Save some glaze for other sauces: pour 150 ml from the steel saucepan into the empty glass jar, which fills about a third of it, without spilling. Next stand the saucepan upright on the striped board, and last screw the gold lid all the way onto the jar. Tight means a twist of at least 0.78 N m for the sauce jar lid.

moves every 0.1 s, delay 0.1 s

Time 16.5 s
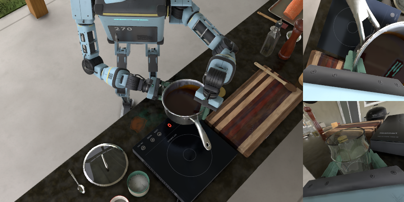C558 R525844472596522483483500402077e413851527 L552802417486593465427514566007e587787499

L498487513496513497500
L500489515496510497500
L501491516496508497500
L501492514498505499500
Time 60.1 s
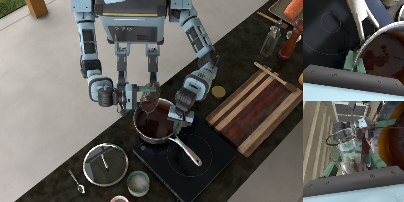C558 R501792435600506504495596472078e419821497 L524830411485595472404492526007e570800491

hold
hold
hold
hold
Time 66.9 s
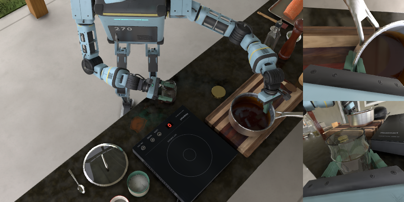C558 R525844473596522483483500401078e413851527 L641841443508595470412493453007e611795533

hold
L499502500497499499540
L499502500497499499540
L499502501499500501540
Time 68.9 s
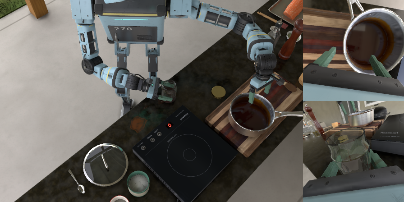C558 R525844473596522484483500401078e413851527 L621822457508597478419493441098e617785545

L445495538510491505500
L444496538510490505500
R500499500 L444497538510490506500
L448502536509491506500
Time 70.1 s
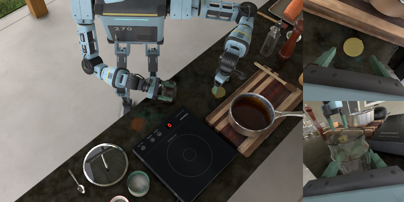C558 R525843473596522483483500401078e413851527 L587839482500600500433500426098e618780552

R500499500
hold
L500499499
hold
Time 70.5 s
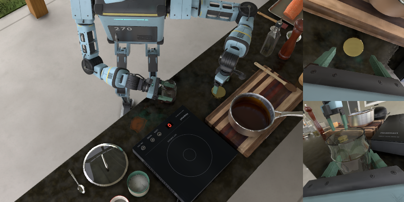C558 R525843473596522484483500401078e413851527 L587839482500600500433500426098e618780552

L500500499
hold
hold
hold
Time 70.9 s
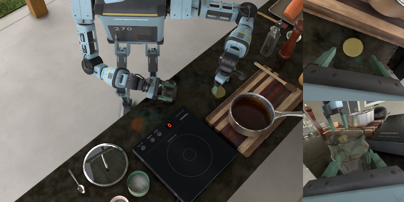C558 R525843473596522484483500401078e413851527 L587839481500600500433500426098e618781552

L499512502
L498524503
L498531503
L499531502
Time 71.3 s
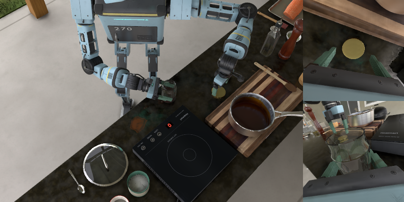C558 R525843473596522484483500401078e413851527 L587848482500600500433500426098e618782552

L499525501
L499517500
L500508500
hold
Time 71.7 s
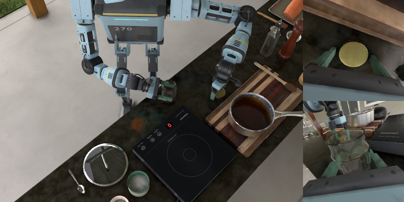C558 R525843473596522484483500401078e413851527 L586856482499600500433500426098e618784551

hold
hold
L500502500500500500460
L500502500500500499460
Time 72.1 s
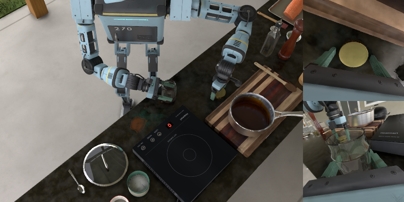C558 R525843473596522484483500401078e413851527 L586856482500600500433500426098e618784551

L500502500500500499460
hold
hold
L500502500500500500460
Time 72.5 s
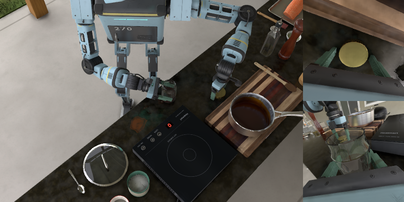C558 R525843473596522483483500401078e413851527 L586855482500600499433500426089e618784551

L501502502501500500460
L501502501501500500490
L501502501500500500490
L501502501500500500490
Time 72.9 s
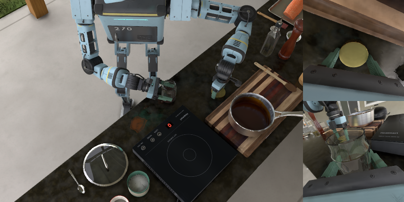C558 R525843473596522484483500401078e413851527 L586855482500600500433500426076e618785551

hold
hold
hold
hold
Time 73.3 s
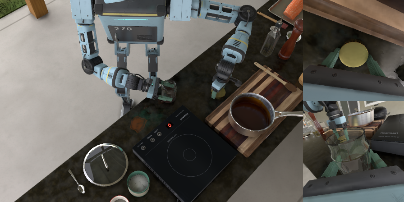C558 R525843473596522483483500401078e413851527 L586855482500600500433500426076e618784551

L498487500500499500500
L493472499500498500500
L484459498500496500500
L475455497501494500500
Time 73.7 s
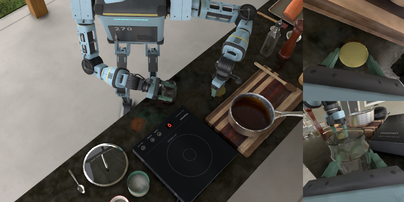C558 R525843473596522484483500401077e413851527 L583845482500600499436500423076e618783551

L468456496501491500500e495513479
L463459495501489501500
L459464494500489501500
L455468494500488501500e483518457
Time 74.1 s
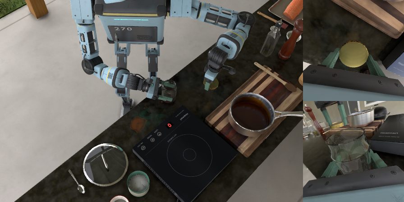C558 R525843473596522483483500401077e413851527 L570829480500600500446500416076e616788543

L452473494501487500500e480508453
L450476493501486500500e478496453
L448481493500485500500e476488455
L446486493500485501500e474484457
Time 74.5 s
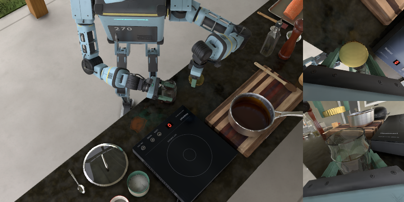C558 R525843473596522484483500401077e413850527 L547816477501600500467500406076e605790519

L445492493501485501500e472481459
L446497493500485501500e472479464
L453501494500487501500e474479471
L465501495500490501500e480481480
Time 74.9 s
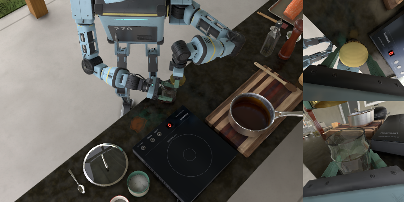C558 R525843473596522484483500401077e413851527 L524814474500600500488500401076e593781503

L481501497500494501500e489488490
Re503502503 L494500500
hold
hold
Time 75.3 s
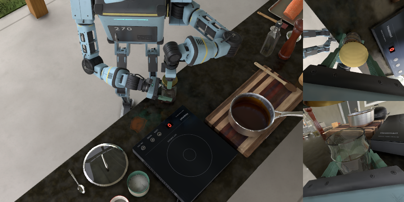C558 R525844473596522484483500401077e414851528 L519815474500600500493500400076e590778500

L500509502
L500520504
L501525504
L500522502
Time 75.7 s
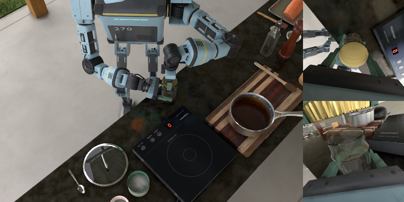C558 R525843473596522484483500401077e414851528 L519820475500600500493500400076e591780501

L500517502
L500511501
L500508500
L500507500
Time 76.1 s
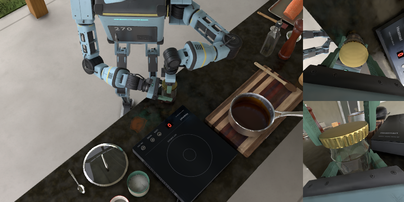C558 R525843473596522483483500401078e414851528 L519827475499600500493500400076e591784502

L500505500
hold
L500502500500500499500
hold
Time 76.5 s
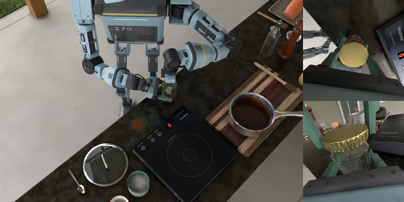C558 R525844473596522483483500401077e414851528 L519828475500600500493500400076e591785502

hold
L500502500500512500500
L500502500500526500500
L500502499500539500500
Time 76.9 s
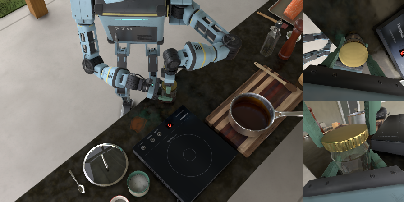C558 R525844473596522483483500401077e414851528 L519828475500600500475500403076e591785502

L500503499499548500500e500498500
L500503499499552501500
L500503499499553501500
L500503499499553501500
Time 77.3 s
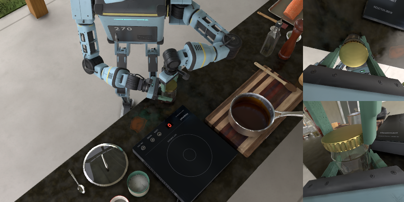C558 R525844473596522483483500401077e414851528 L519828476500600501422500438076e591784502

L499503499499554501500
L499503499499554501500e500499500
L499503499499553501500
L499503499499553501500
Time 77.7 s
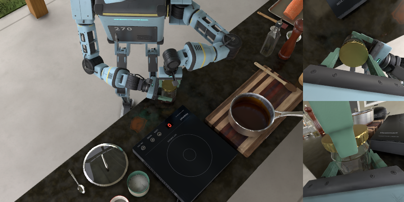C558 R525844473596522483483500401077e414851528 L520828476501600500401501512076e591784502

L499503499499554501500
L498502499500554501500
L498502499500553501500e500499500
L498503499500554502500
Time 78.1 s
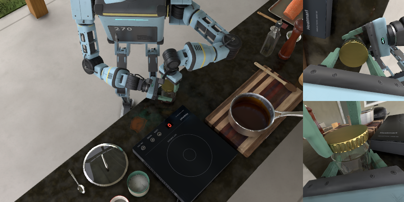C558 R525844473596522483483500402077e413851528 L520828475501600500439501579076e591785502

L498503500500553502500
L498502500500553501500
L498502500500554501500
L498502500500554501500e500498500
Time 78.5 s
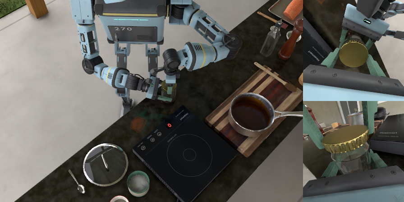C558 R525844473596522483483500401077e413851528 L520828475501600500523500597076e591785502

L499502501500553501500
L499502501500553501500
L498502501500554501500
L498502500500554500500
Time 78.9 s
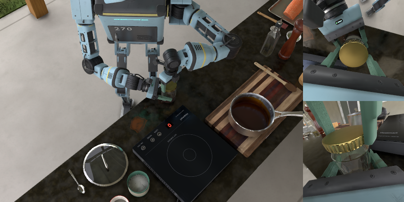C558 R525844473596522483483500401077e413851528 L520828475500600499585500552076e592784502

L499502501500553500500e500499500
L499502501500550501500
L499502501500547501500
L499502501500540500500
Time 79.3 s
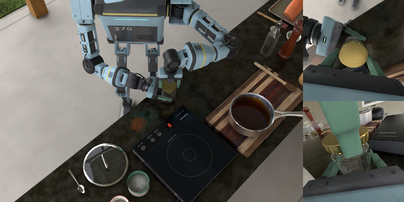C558 R525844473595523480480500402077e414852529 L519829475500600500599500485077e592784502

L499502500500530500500
L499501500500516500490
L499501502500508501490
L499501501500505501490
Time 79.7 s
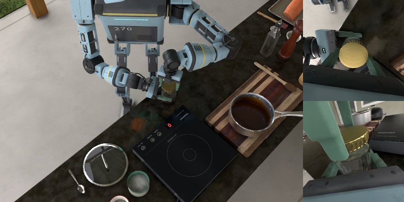C558 R525844472595523479479500402077e414852530 L519829475500600499592500462075e591785502

L499501501
hold
hold
R501499502500496500531 L499501501500505500525
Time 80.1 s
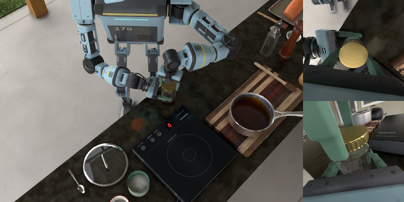C558 R525844473595523480479500402077e414852530 L519829475500600499593500462075e591785502

hold
hold
hold
hold
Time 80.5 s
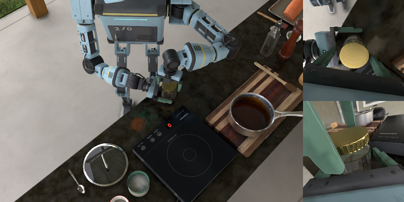C558 R525843473596523482482500402108e414851529 L519829475500600500591499459100e591785502

hold
L500494500
L500485500
R494499501 L503475499
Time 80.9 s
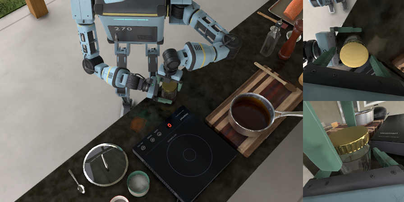C558 R525843473596523483483500402108e414851528 L519827475500600500591500458100e591784502

R485498503 L508468498e503482502
R475495504 L516466495
R467490506 L525471493501501500500
R465485506 L528478492
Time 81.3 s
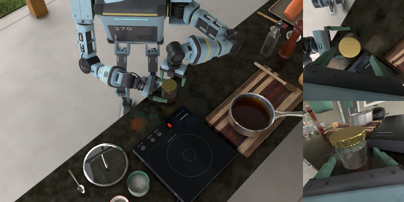C558 R515841475596523483482499402108e405852530 L526813473500600500591500458100e594777505

R468478505 L523483493500500500500
R473475504 L515489495
R479478503
R487486503 L501499500500500500500
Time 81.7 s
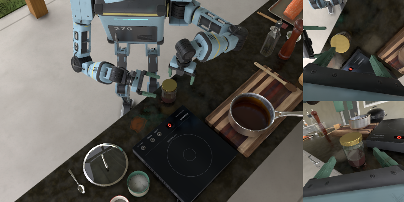C558 R503831477596523483482499402108e396851530 L533808471500600500591500458100e597775508

R495494501 L500500500
hold
hold
hold
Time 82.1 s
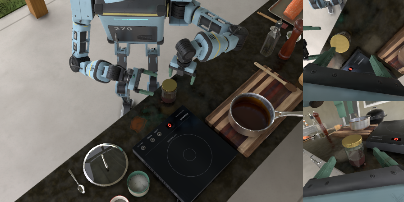C558 R502830477596523483482499402108e395850530 L533808471500600500591500458100e597775508

hold
hold
R501501499
R500501498
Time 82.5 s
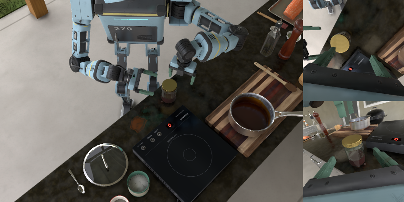C558 R502830477596523483483499402108e395850530 L533808471500600500591500458100e597775508

R500500499
hold
hold
hold
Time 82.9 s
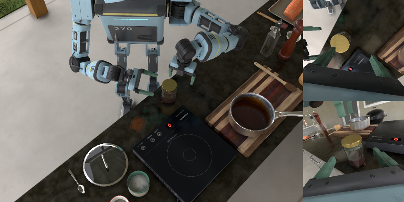C558 R502830477596523483483499402108e395850530 L533808471500600500591500458100e597775508

hold
hold
hold
hold
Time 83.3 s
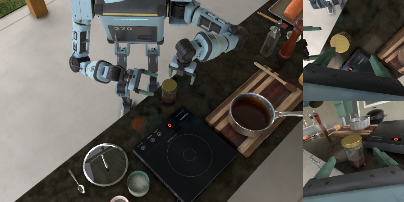C558 R502830477596523483483499402108e395850530 L533808471500600500591500458100e597775508

hold
hold
hold
hold
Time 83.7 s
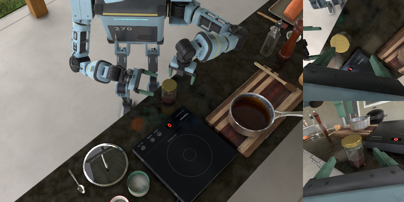C558 R502830477596523483483499402108e395850530 L533808471500600500591500458100e597775508

hold
hold
hold
hold
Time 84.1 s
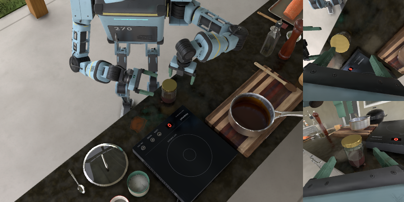C558 R502830477596523483483499402108e395850530 L533808471500600500591500458100e597775508

done
